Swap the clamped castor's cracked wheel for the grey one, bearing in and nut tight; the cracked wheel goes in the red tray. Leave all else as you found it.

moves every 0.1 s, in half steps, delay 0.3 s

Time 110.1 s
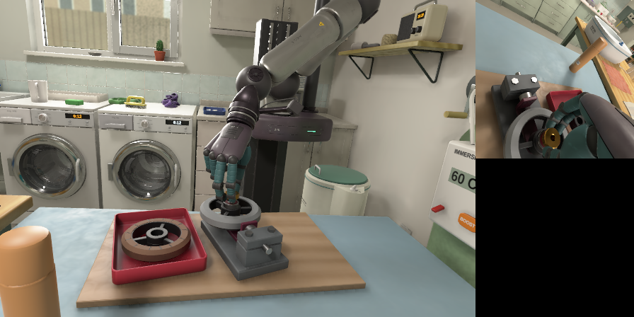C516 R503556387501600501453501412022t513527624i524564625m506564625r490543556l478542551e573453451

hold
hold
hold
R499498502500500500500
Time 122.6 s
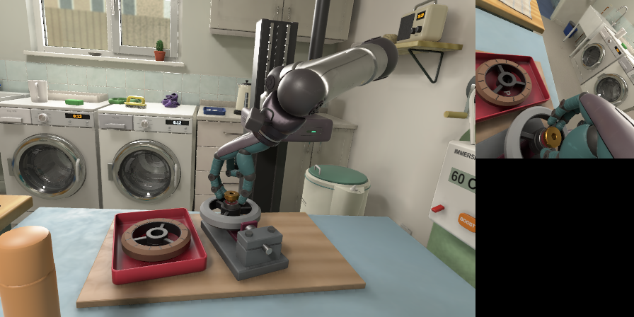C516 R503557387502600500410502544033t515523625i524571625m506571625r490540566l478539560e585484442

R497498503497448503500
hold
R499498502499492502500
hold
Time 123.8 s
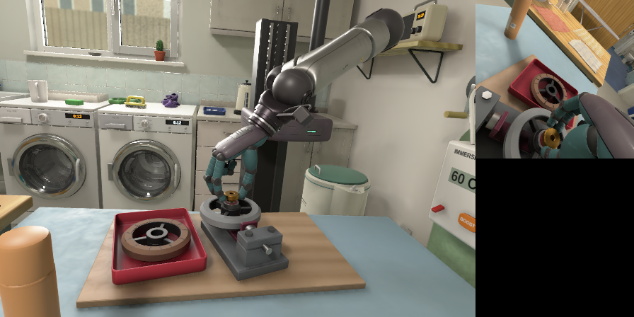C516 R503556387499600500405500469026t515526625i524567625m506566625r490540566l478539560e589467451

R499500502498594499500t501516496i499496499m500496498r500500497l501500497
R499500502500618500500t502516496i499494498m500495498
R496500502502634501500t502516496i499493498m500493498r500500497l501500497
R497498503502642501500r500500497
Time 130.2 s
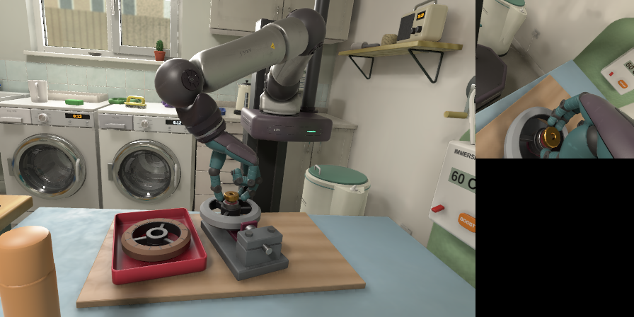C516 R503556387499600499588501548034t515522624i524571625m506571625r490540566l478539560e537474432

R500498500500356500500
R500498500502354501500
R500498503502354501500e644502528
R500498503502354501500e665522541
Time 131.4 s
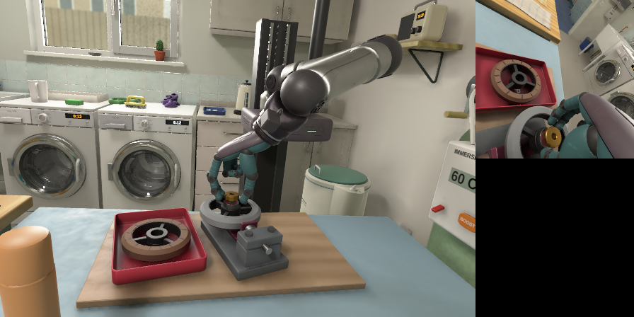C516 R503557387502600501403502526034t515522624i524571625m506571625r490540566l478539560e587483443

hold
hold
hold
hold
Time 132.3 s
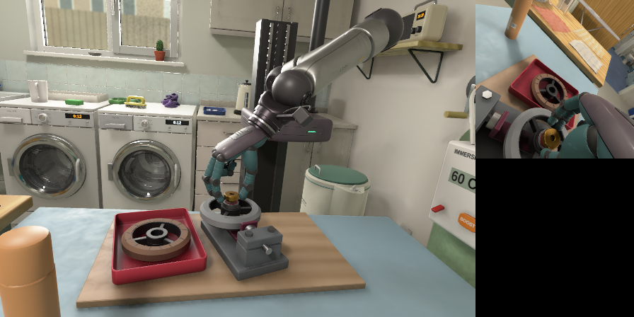C516 R503556387499600500405499468034t515522624i524571625m506571625r490540566l478539560e589467451

R499498502500538500500t501506499i500499500m500498499r500500499l501500499
R499498502500564500500t501510497i499497499m500497498r500500497l501500497
R499500502501594498500t501514496i499495498m500495498
R496498502500618500500t502514496i499494498m500494498r500500497l501500497
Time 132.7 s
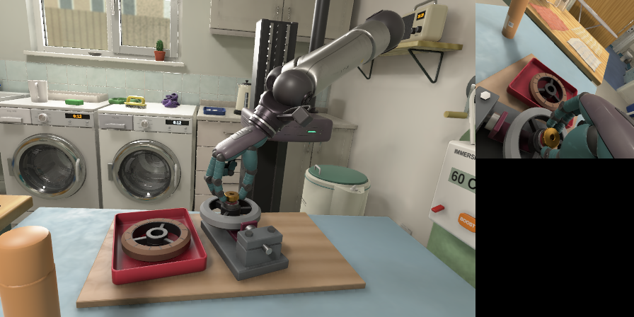C516 R503556387499600500404499471026t515525625i524566625m506566626r490540566l478539560e590468451

R496498502500636500500r500500497
R497498503500644500500t502514497m499493498r500500497l500500498
R497498503500646500500r500500497l500500498
R499498504500646500500r500501497l500500498
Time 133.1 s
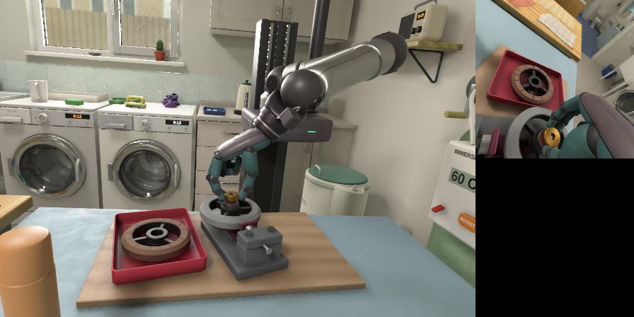C516 R503556387500600500401500514023t514527624i523565625m507566625r490540563l479539556e592482446

R499498504501646498500
R499498504501646498500r500501498l500501498
R499500504503646497500e345478462
R499498504501646496500e347444479
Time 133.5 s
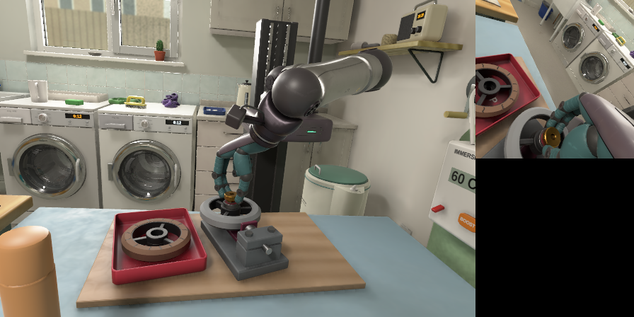C516 R503556387499600499439501580022t514528624i524565625m506566625r490540559l479540554e577492435

R497498503500646497500t503514496i499494499r500501499l500501499e355426494
R500496503500648497500e377422508
R502496501500648497500
R502498501500648497500r499501499
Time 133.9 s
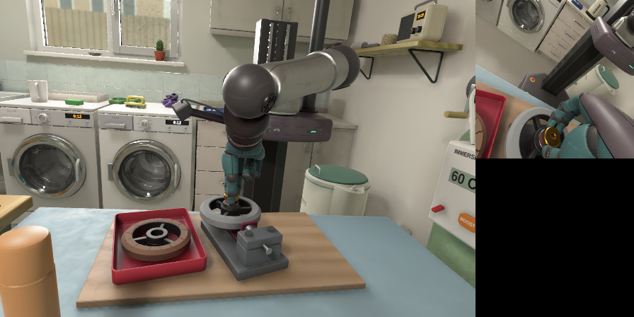C516 R503557387499600499514501599022t514527624i524565625m506565625r490541557l478541552e555490429

R500498500500646497500
R500498500500648497500
R500498500497648497500
R500498500498648499500
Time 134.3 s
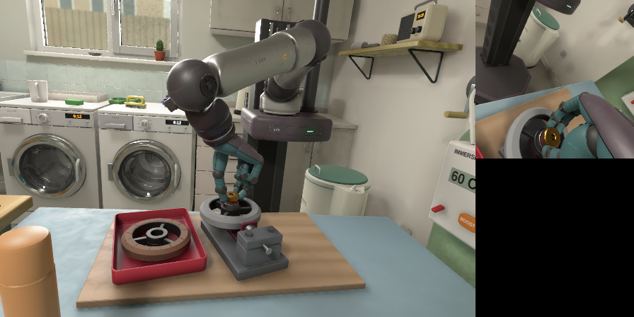C516 R503557387499600500581501559022t514527624i523564625m506565625r490542556l478541551e539479430

R500498500498646499500
R500498500498646499500
R500498500497644500500
R499498502499644502500
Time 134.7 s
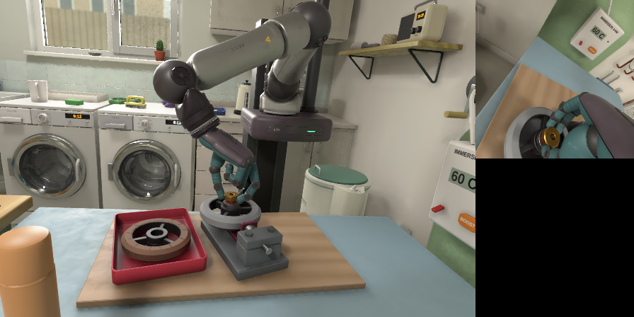C516 R503557387500600500599500483022t515527624i524565625m506565625r490542556l478541551e540469434

R499498502499644502500t500515496m500496498r500501500
R499498502500646500500
R499498502500646500500
R499498502499642502500
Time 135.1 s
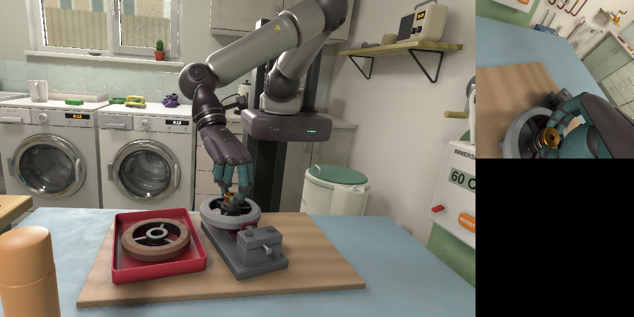C516 R503557387500600500557500418023t516527624i523565625m506564625r490542556l478541551e551459440

R499498502499624502500
R499498502497602503500
R497498500497570503500
R498498499497540503500
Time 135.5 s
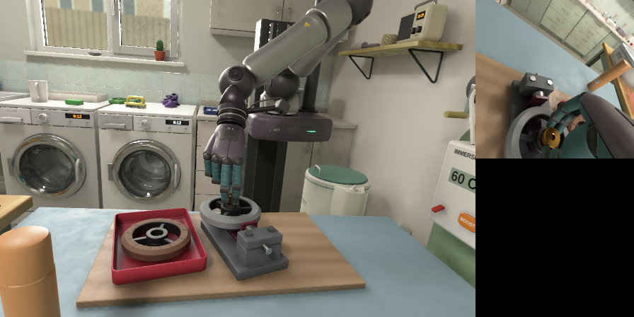C516 R503557387501600501481501402023t514527624i523564625m506565624r490543556l478541551e567454448

hold
hold
R496498499
hold
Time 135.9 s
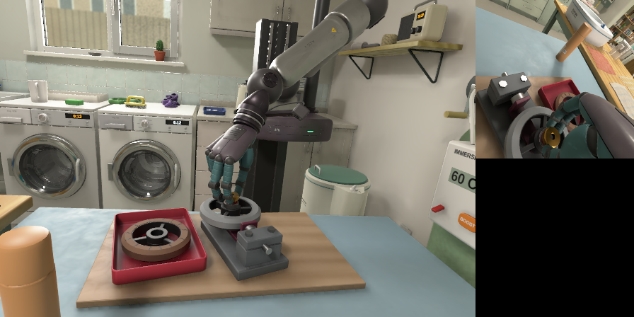C516 R503557387500600500439500421022t514528624i524565625m506565625r490543556l478541551e577455452

Rt501512497
R497498500500494500500t501506499i500498499m500497499
R497498500500488500500t500499500i500501500m500501500e477484499
R497498500500468500500t500498500i500503500m500503500e467482495
R499498502500446500500t500497500i500505500m500505500
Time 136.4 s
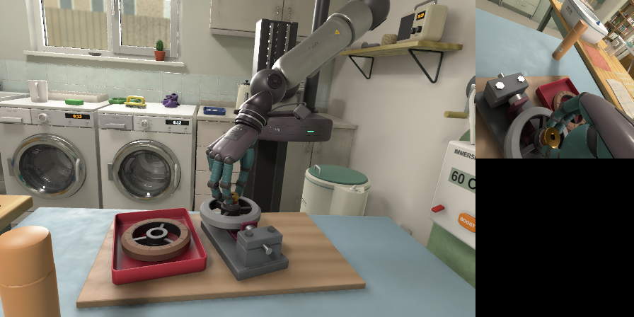C516 R503557387500600500437500422023t514527624i524564625m506565625r490543556l478541551e578455452

R499498502500414500500m500503500e441494476
R500498500500388500500t500498500i500503500m500502500r500499501l500499501
R498498499498368499500r500500503l500499504
R498496499498358499500t501499500m500501501r500499504l500499503
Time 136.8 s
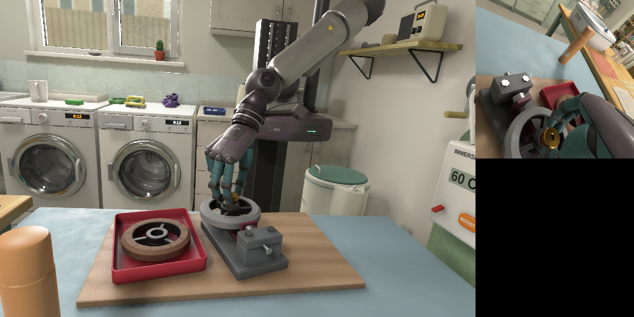C516 R503557387500600500448500415029t514524624i524567625m506568625r490543556l478541551e574453451

R499496502498354499500t501500500l501499505
R500496503498354499500r500497504l501499504e397542451
R500498506500354497500r500498504l501499504
R500500506500354497500
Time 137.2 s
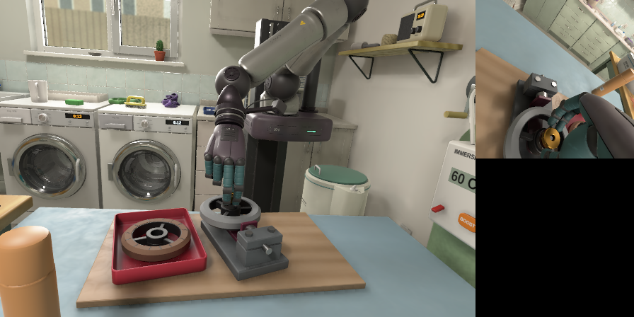C516 R503557387499600501510501401033t514522624i524570625m506570625r490542559l478540554e560454445

R499500507501354498500r500500502
R499500507501352498500r500500502
R499500507503354500500
R498500506503354500500
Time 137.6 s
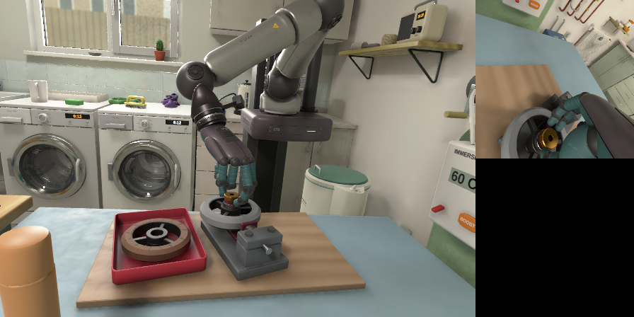C516 R503556386499600499578501438033t515522624i524570625m506571626r490540564l479539559e545460438

R498498506503356500500
R499498504503356500500
R500498503503356500500
R500498503503356500500
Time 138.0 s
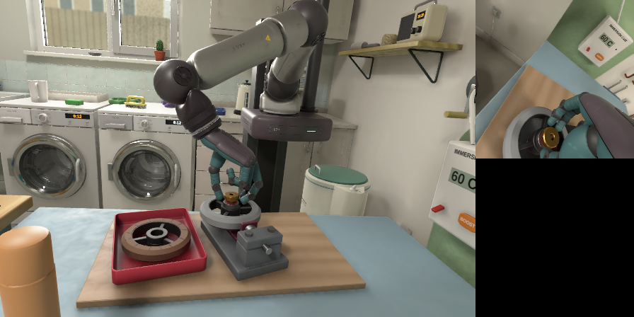C516 R503557387499600499599501514033t515522624i524570625m506571626r490540566l479539559e537471433

R499498502503354500500e573532494
R499498502503354500500
R500498500502354501500e616502512
R502498501502354501500e644508523
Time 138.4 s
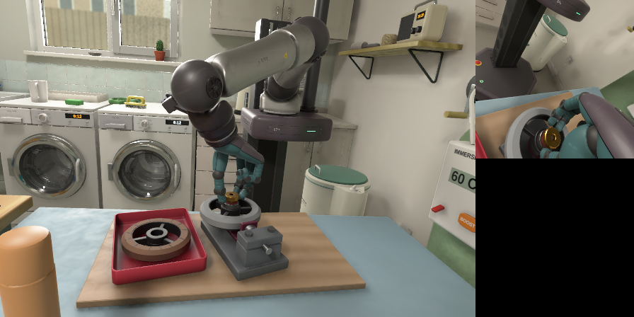C516 R503557387499600499560501580033t515522624i524570625m506571626r490540566l479539559e540479430

R500498503502354501500e667526535
R500498503502354501500e677546549
R499494502500354503500e666538561
R497492500499354502500
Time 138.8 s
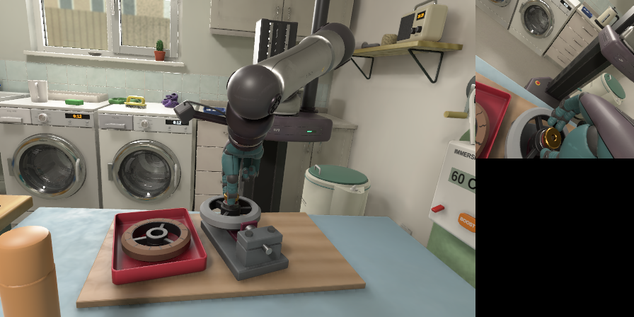C516 R502557387500600499484501599033t515522624i524570625m506571626r490540566l479539559e557480431

R497490500497354503500e614480573
R497492500497354503500e579446570
R497494503497368503500
R496496505497386503500
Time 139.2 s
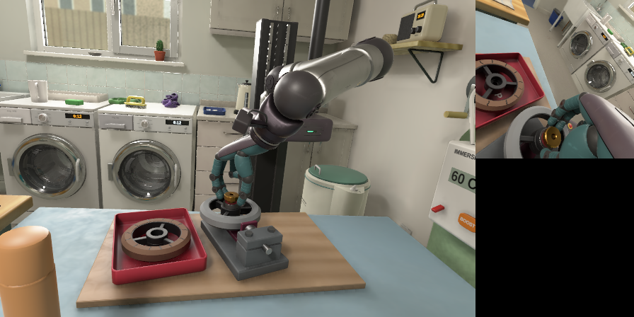C516 R503557387501600500418501558033t515522624i524570625m506571626r490540566l479539559e582485439

R496496505496420505500
R497498503497454503500
hold
hold
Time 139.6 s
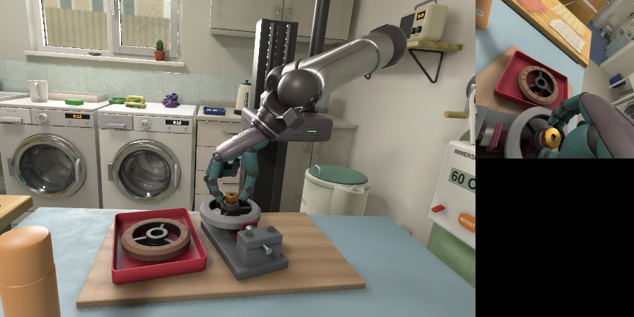C516 R503557387501600501401501487033t515522624i524570625m506571626r490540566l479539559e591474449

hold
hold
Rt500503500i500499500m500497500
R499498502500504500500t500505500i500496500m500494500
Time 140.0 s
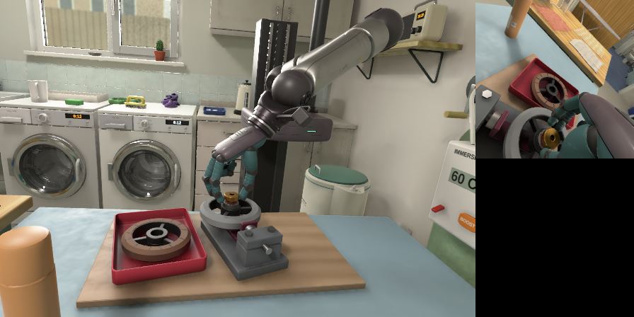C516 R503557387500600500405500468033t515522624i524570625m506571626r490540566l479539559e588467451

R499498502500510500500t500505500
R499498502500518500500t500500499i500496501m501495500
R497498503500540500500t500499500i500496501
R497498503500564500500t501505499i500499500m500498499
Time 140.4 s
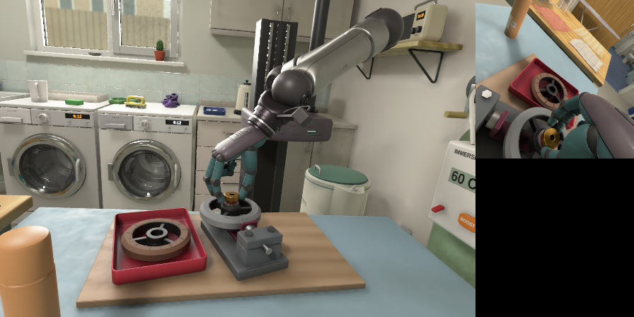C516 R503557387500600500405500468027t515525625i524568625m506566626r490540566l479539559e588467451

R499500502500594500500t501513498i499498499m499496498r500501498l500501498
R499500502500618500500t501514497i499497498m499494497r500500497l501500497
R497500503500630500500t501514497i499495498m500493497r500500497l501500497
R497498503500630500500t502515496i499494498m500492497r500500497l501501498
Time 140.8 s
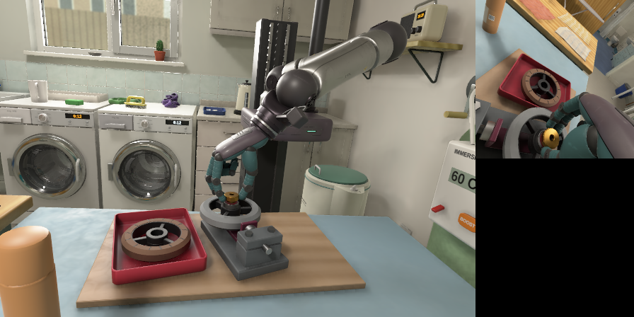C516 R503556387500600500400500491024t515526624i524565626m506564626r490540566l479539559e591474449

R499498504500624500500t503517495i499493498m500491496r500500497l501501498
R499498504500618500500t503519495i499492498m500490496r500500497l500500498
R499498504500612500500r500500497l500500498
R497498503501604498500t502518494r500501497l500500498
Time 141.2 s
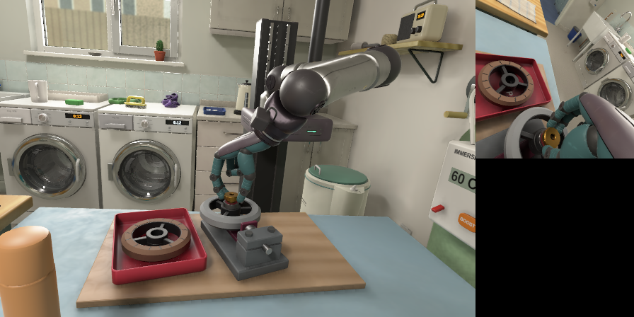C516 R503557387500600499417501556022t514528624i523565625m506564625r490540561l479540556e587489441

R497498503501596498500l500501498
R497498503501590498500
R497498503500584497500e409490477
R497498503500580497500r500501499l500501499e412474486
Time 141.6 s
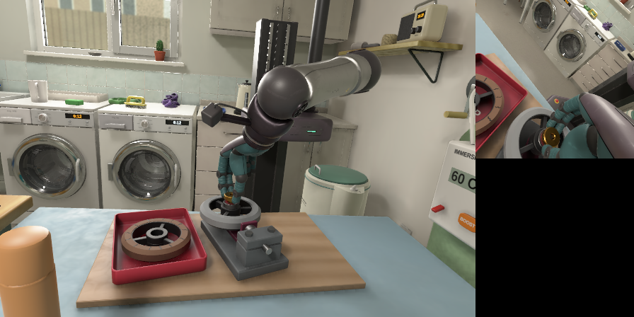C516 R503557387499600499463500593021t515528624i523565625m507564625r490540558l479540553e572493433

R497498503500576497500e414460492
R497498503498574499500e417454495
R499498502498572499500i499494498r499501499
R500498503498570499500e438464502
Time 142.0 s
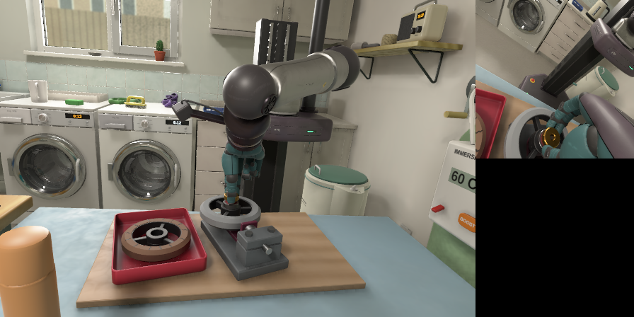C516 R503557387499600500508500600021t515527624i523564625m507564625r490541557l478541551e558492429

R499498502498556499500
R499496502498542499500
R499498502498532499500e473482504
R500498503498526499500
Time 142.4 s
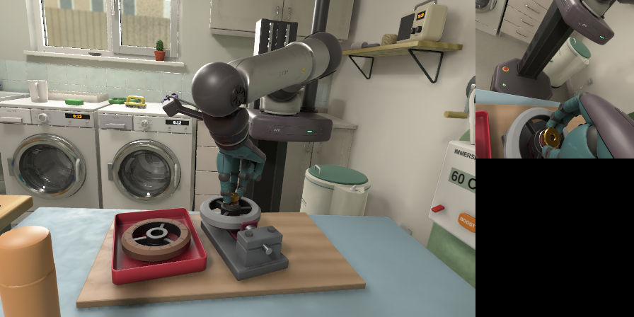C516 R503557387499600500546500589021t514527624i523564625m507564625r490542556l478542551e547486428

R500498503498524499500e478480505
R500498503498526499500
R499498502498538499500
R500498503498552499500
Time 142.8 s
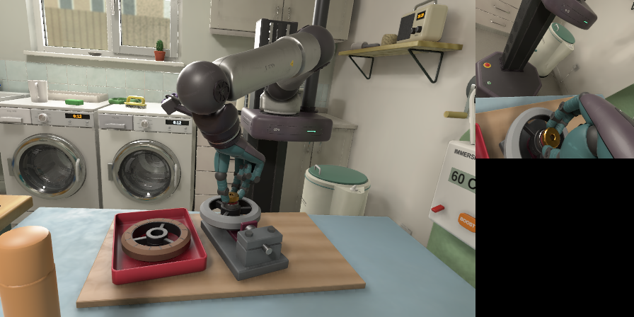C516 R503557387499600500561500579021t514527624i523564625m507564625r490542556l478542551e542483429

R500498503498562499500
R500498503498568499500
R499498502500570500500
R499498502500570500500
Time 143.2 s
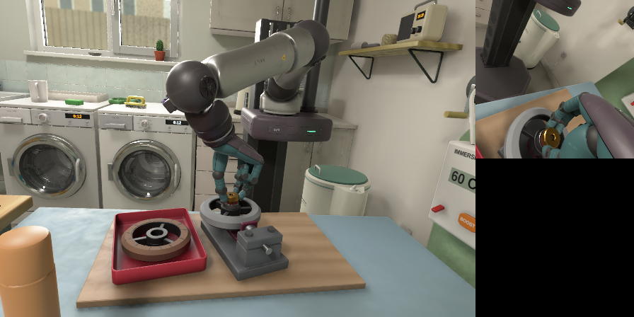C516 R503557387500600500576500565021t514527624i523564625m507564625r490542556l478542551e539480430

R499496502500572500500
R499496502497572500500
R500498503497572500500
R500498503497570500500
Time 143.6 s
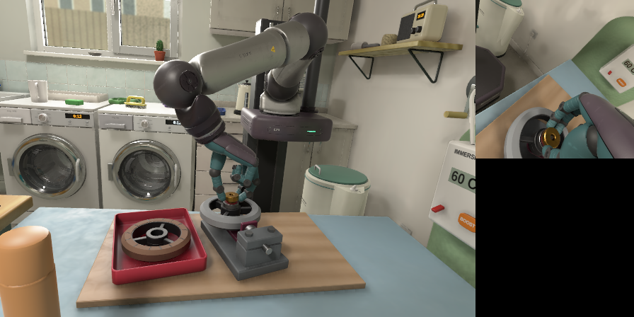C516 R503557387500600501595500532021t514528624i523564625m507564625r490542556l478542551e538476431

R500496500498570499500
R500496500500570500500
R500496500500570500500
R499498502499570502500
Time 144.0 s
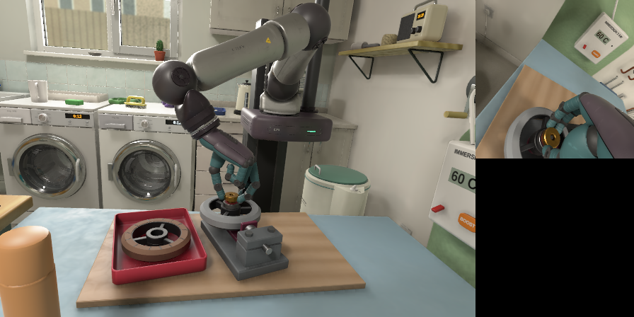C516 R503557387500600500600500494021t514528624i523564625m507564625r490542556l478542551e539471433

R499498502499570502500
R500498503499570502500
R500496503500570500500
R500498500500570500500
